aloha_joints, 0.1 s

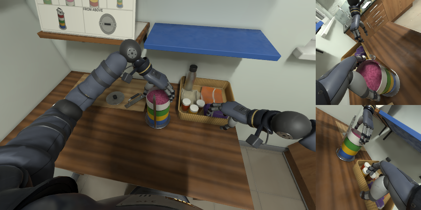R joints 60 80 -76 135 57 -33 24, 427 -196 148, 18 17 -97, 72 65 24, 59, tips 15 10 125, 24 84 126, 7 84 126, -10 40 66, -21 39 60. L joints 56 27 -44 101 81 -92 -35, 490 65 180, 3 6 -100, 6 100 6, 96, tips 16 10 123, 21 -110 120, 4 -111 125, -12 -107 122, -28 -103 103. Torso joints 692. Base. Head 8 52. Camera 125 10 596, 61 9 -79, 14 -99 0
[0.974, 0.478, -0.772, 1.756, 1.417, -1.606, -0.613, 1.00, 0.016, 0.010, 0.123, 0.021, -0.110, 0.120, 0.004, -0.111, 0.125, -0.012, -0.107, 0.122, -0.028, -0.103, 0.103, 1.042, 1.405, -1.331, 2.359, 0.991, -0.579, 0.416, 0.62, 0.015, 0.010, 0.125, 0.024, 0.084, 0.126, 0.007, 0.084, 0.126, -0.010, 0.040, 0.066, -0.021, 0.039, 0.060, 0.692, 0.000, 0.000, 0.000, 0.140, 0.908]

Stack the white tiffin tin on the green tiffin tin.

[0.970, 0.479, -0.773, 1.756, 1.414, -1.602, -0.616, 0.95, 0.011, -0.017, 0.124, 0.019, -0.087, 0.125, 0.007, -0.087, 0.127, -0.011, -0.097, 0.124, -0.028, -0.104, 0.103, 1.042, 1.406, -1.331, 2.360, 0.990, -0.578, 0.417, 0.62, 0.015, 0.010, 0.125, 0.024, 0.084, 0.126, 0.007, 0.084, 0.126, -0.010, 0.040, 0.067, -0.021, 0.040, 0.059, 0.692, 0.000, 0.000, 0.000, 0.142, 0.908]
